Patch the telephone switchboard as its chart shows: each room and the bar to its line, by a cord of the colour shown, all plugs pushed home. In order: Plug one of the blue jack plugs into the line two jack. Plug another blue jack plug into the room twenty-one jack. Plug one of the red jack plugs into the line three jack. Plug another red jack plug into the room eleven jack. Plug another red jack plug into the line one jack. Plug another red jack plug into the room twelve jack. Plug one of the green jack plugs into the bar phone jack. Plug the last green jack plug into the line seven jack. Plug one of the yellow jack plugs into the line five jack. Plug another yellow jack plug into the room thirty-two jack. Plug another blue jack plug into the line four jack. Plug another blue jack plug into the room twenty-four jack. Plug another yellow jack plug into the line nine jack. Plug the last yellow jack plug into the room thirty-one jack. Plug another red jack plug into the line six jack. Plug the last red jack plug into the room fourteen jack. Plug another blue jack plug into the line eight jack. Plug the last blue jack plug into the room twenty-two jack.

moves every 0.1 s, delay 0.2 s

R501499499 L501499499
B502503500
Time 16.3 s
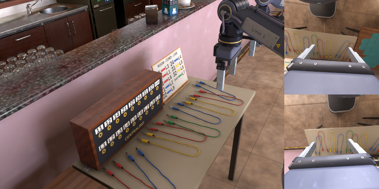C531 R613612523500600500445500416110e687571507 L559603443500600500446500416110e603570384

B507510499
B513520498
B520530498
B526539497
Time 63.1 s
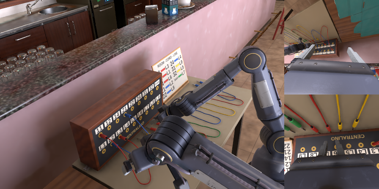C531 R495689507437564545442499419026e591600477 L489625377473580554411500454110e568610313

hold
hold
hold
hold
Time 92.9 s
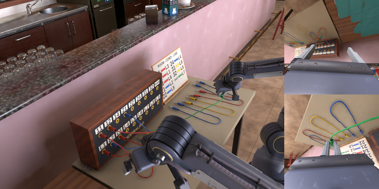C531 R581671531490582557402500483012e656602467 L489625377473580554411500454110e568610313

R506500503
R506500503
R505500504
R505500504
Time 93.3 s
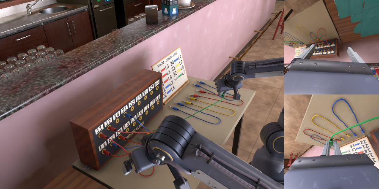C531 R583670532490582557402500483012e658603466 L489625377473580554411500454110e568610313

R505500504
R506500504
R505499504
R505499504
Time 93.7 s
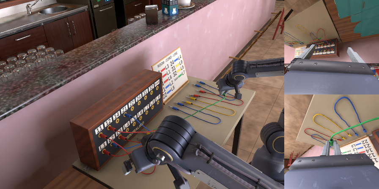C531 R585671534490582557402500483012e658603466 L489625377473580554411500454110e568610313

R505500504
R505500504
R505500504
R505499504
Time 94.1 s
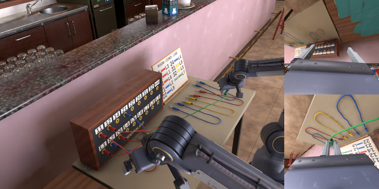C531 R587671536490582557402500483012e659604465 L489625377473580554411500454110e568610313

R505499504
R505500504
R506500504
R506500503
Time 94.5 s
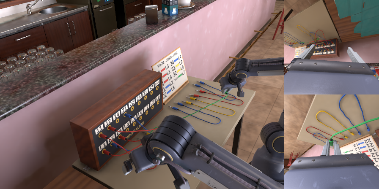C531 R589670537490582557402500482012e660604465 L489625377473580554411500454110e568610313

R505500503
R505500504
R505499504
R505499504
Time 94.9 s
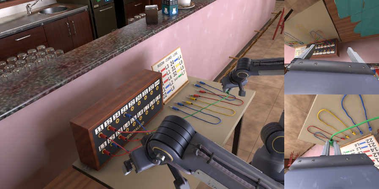C531 R591671539490582557402500483012e661604464 L489625377473580554411500454110e568610313

R505500504
R505500504
R505500504
R505499504
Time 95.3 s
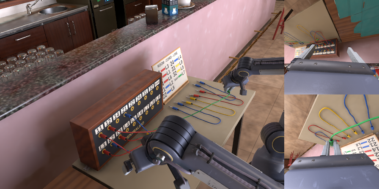C531 R593671540490582557402500483012e661604464 L489625377473580554411500454110e568610313

R504500503
hold
R501500500
R501499500
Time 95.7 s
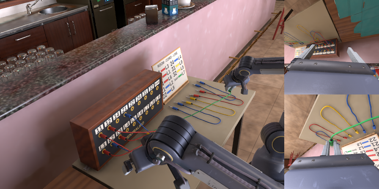C531 R595671542490582557402500483012e662605463 L489625377473580554411500454110e568610313

hold
hold
hold
R502501501
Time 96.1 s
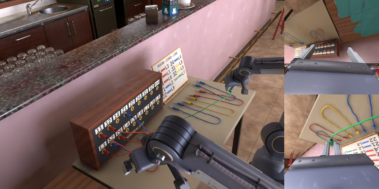C531 R595670542490582557402500483012e662605463 L489625377473580554411500454110e568610313

R503501502
R505502503
R505502503
R505502503
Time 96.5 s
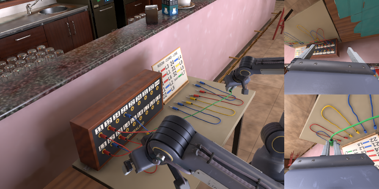C531 R595671542490582557402500483012e662605463 L489625377473580554411500454110e568610313

R505502503
R505502503
R505501503
R505501503
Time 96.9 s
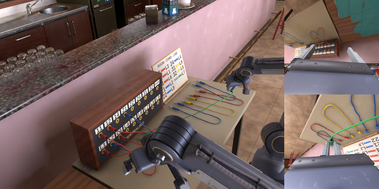C531 R597672544490582557402500483012e662605463 L489625377473580554411500454110e568610313

R505502503
R505502503
R505502503
R505502503
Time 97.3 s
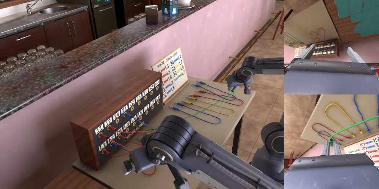C531 R599673545490582557402500483012e662605462 L489625377473580554411500454110e568610313

R505502503
R505501503
R505501503
R505502503
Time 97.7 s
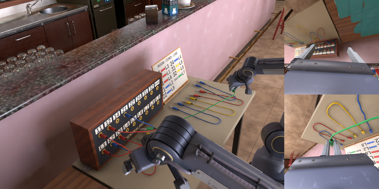C531 R601674546490582557402500483012e663605462 L489625377473580554411500454110e568610313

R505502503
R505502503
R505502503
R505502503
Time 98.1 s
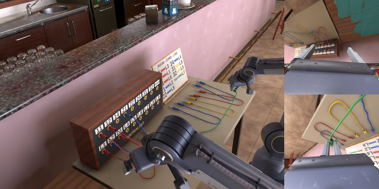C531 R603674548490582557402500483012e663605462 L489625377473580554411500454110e568610313

R505502503
R505501503
R505501503
R504502503
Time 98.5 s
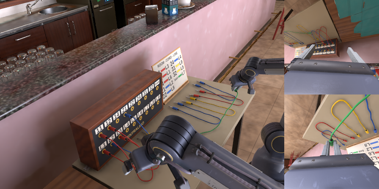C531 R605675549490582557402500483012e663605462 L489625377473580554411500454110e568610313

R504502503e503502502
R505502503
R505501502
R505502502
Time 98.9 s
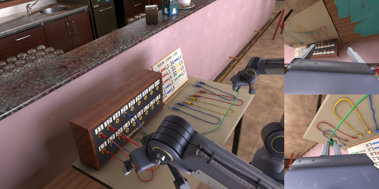C531 R607676551490582557402500482012e663605462 L489625377473580554411500454110e568610313

R505502503
R505502503
R505501503
R504501503
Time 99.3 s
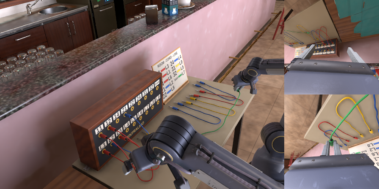C531 R609677552490582557402500482012e664606462 L489625377473580554411500454110e568610313

R504502503
R505502503
R505502503
R505501503
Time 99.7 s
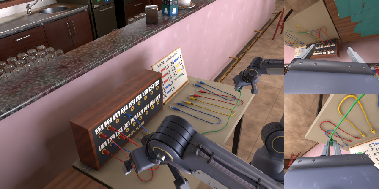C531 R611678553490582557402500482012e664606462 L489625377473580554411500454110e568610313

R505502502
R505502503
R504502503
R504502503
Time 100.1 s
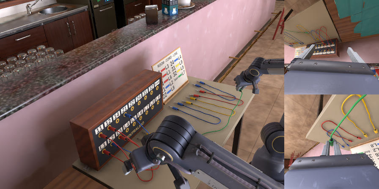C531 R613679555490582557402500483012e664606462 L489625377473580554411500454110e568610313

R505502502
R505501503
R505501503
R505502503
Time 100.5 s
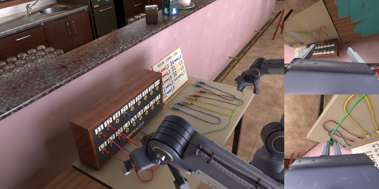C531 R615680556490582557402500482012e664606463 L489625377473580554411500454110e568610313

R504501502
R502500501
hold
hold
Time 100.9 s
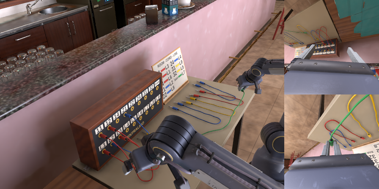C531 R617681557490582557402500482012e664606463 L489625377473580553411500454110e568610313

hold
R500489501500499500500
R501476503500498500500
R502460505500497500500
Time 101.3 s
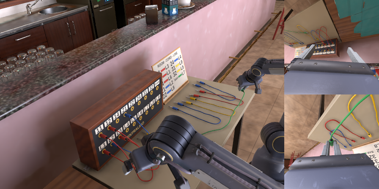C531 R617681557490582557402500482012e664606463 L489625377473580553411500454110e568610313

R502449506500496500500e514511500
R502439507500495500500e511510503
R502437507500494500500e504504507
R502433508500494500500e497499510
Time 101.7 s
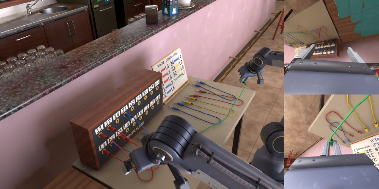C531 R617665559487582556402500479012e669610462 L489625377473580553411500454110e568610313

R501434508500494500500e490495512
R499434507500494500500e484492514
R492439503500493499500e480489515
R473458494500491499500
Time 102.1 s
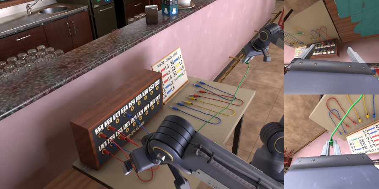C531 R618638562482582555405499470012e668610466 L489625377473580553411500454110e568610313

R453482484501490500500
R443502478501489500500
R439513475500489500500
R438518474500489500500
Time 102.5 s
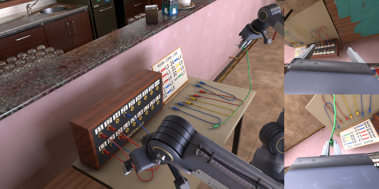C531 R608621560476582552409500459012e661606470 L489625377473580553411500454110e568610313

R440518474500489500500e491497507
R440518473500489501500
R440518474499490501500
R440518474499490500500
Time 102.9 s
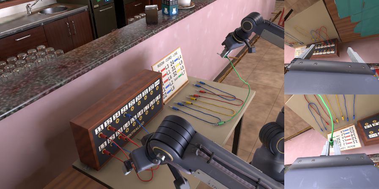C531 R583627548469582548417501445012e658604471 L489625377473580553411500454110e568610313

R440519474500489500500
R442520478500489501500
R441523481500489501500
R445526489500491500500
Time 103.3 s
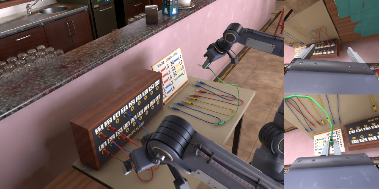C531 R559635537462582543425500433012e648600473 L489625377473580553411500454110e568610313

R448530496500492500500
R453533504500493501500
R457534509500493501500
R461532512501494501500
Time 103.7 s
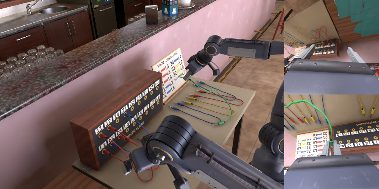C531 R535646530457582537435500424012e630595472 L489625377473580553411500454110e568610313

R467526512501496501500
R475518512500498501500
R482512511500499500500
R491505507
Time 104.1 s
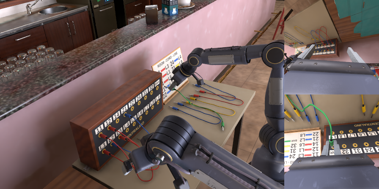C531 R518659533453582534442500419012e611595474 L489625377473580553411500454110e568610313

hold
hold
hold
hold
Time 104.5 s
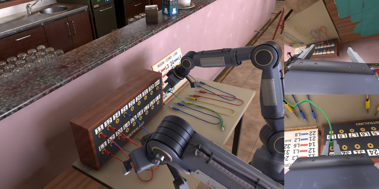C531 R513663536453582533442500418012e604596475 L489625377473580553411500454110e568610313

hold
hold
R502499499
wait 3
R501499501
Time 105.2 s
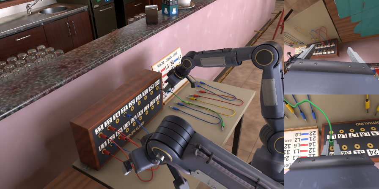C531 R513663536453582533442500418012e605596475 L489625377473580553411500454110e568610313

R499499502
R498499503
R497499503
R496499504
R496500504
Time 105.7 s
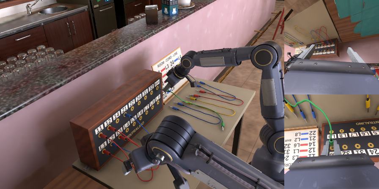C531 R513662537453582533442500418012e604596475 L489625377473580553411500454110e568610313

R496499503
R496499504
R496499504
R496499504
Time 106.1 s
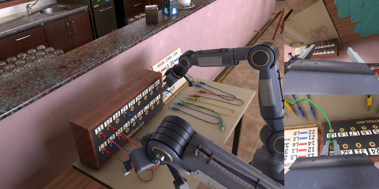C531 R511662538453582533443500418012e601597476 L489625377473580554411500454110e568610313

R496499504
R496499505
R495499505
R495499505
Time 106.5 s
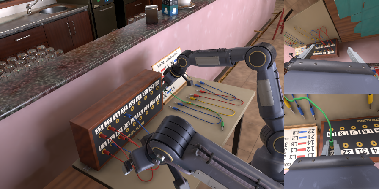C531 R509662539454582533443500418012e599598477 L489625377473580554411500454110e568610313

R495500505501500501500
R494500506
R492500507
R491500508
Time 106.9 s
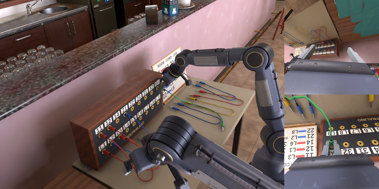C531 R508662540454583532443500418012e597598478 L489625377473580554411500454110e568610313

R494500506
hold
hold
R499499502
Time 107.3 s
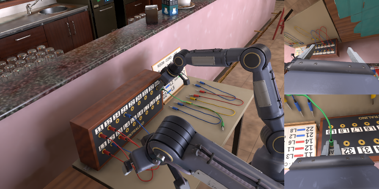C531 R506662542453582533443500418012e595599478 L489625377473580554411500454110e568610313

R501499501501500501514
R501499500
hold
hold
hold
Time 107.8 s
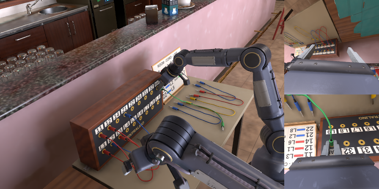C531 R506662542453582533443500418012e596599478 L489625377473580553411500454110e568610313

hold
hold
hold
R507492495
R514484491500499500500
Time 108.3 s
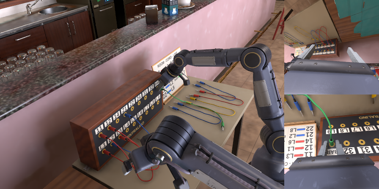C531 R505662542453582533443500418026e596599478 L489625377473580553411500454110e568610313

R522481486500494500500
R528484484500489500500
R530489485500485500500
R530493486499482500500
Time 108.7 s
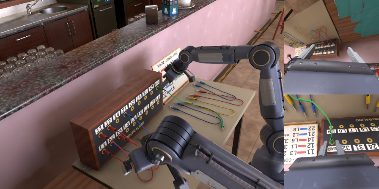C531 R512657538451582531447500415026e603597477 L489625377473580554411500454110e568610313

R528497487499480500500
R528497488500480500500
R529497487500481500500
R529497487500481500500
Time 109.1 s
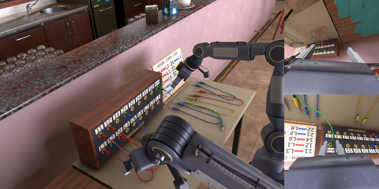C531 R524654533445582517471500404026e618596477 L489625377473580554411500454110e568610313

R528499487500480500500
R528501487500480500500
R527504488500481499500
R526507488500481499500
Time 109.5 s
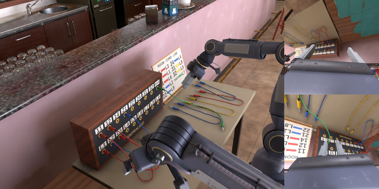C531 R536654528442581501499501400026e627596476 L489625377473580554411500454110e568610313

R524509489500480500500
R524511489500480500500
R523514490500481500500
R522517489499481500500
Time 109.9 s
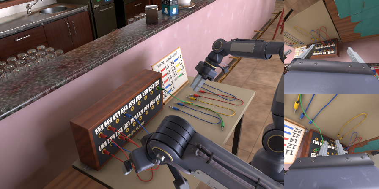C531 R547657523444582485527501404026e631596474 L489625377473580554411500454110e568610313

R521519490500480499500
R521519490500480499500
R522520490500480500500
R521520491500481500500
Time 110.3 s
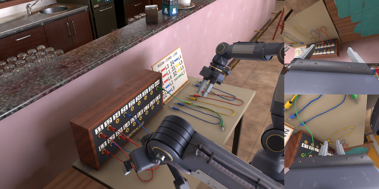C531 R556664519451582470553501415026e629596476 L489625377473580553411500454110e568610313

R522520491500481500500
R522519491500481500500
R522520490500480499500
R521519491500481499500
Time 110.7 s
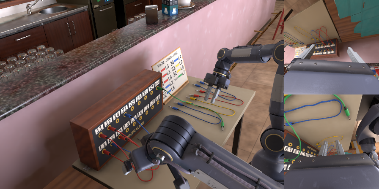C531 R565672516461582457574501433026e626596478 L489625377473580554411500454110e568610313

R522520491500480500500
R522521492500481500500e489502507
R522525492500481500500
R520528492500482500500
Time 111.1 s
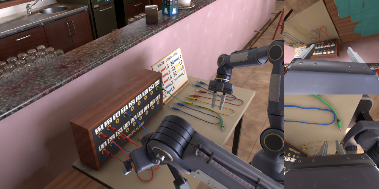C531 R574681513474582448590501457026e623597481 L489625377473580553411500454110e568610313

R514527495500487500500
R507522497501492500500
R503514499
hold
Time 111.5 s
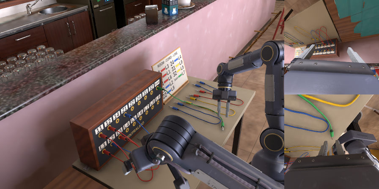C531 R581692510486582444597501477026e618599485 L489625377473580553411500454110e568610313

R501500500
hold
hold
hold
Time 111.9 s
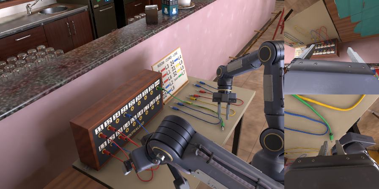C531 R582695510487582444598501479026e617600487 L489625377473580553411500454110e568610313

hold
hold
R499500500
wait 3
R500507497500502499500
R500515495500504499500
